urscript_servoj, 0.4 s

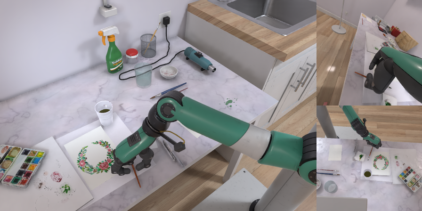R joints 62 -9 106 25 -70 -45, 369 -326 33, 0 0 -100, 94 -34 0, 5, tips 24 40 133, 27 77 136, 9 54 93. Camera 548 33 721, -43 -56 -71, -80 60 1
servoj([1.0748, -0.1563, 1.8584, 0.4391, -1.2219, -0.7774])
rq_move(243)
set_thumb([0.024, 0.040, 0.133])
set_index([0.027, 0.077, 0.136])
set_middle([0.009, 0.054, 0.093])

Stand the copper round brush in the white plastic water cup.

servoj([1.0761, -0.1596, 1.8544, 0.4406, -1.2153, -0.7826])
set_index([0.027, 0.076, 0.136])
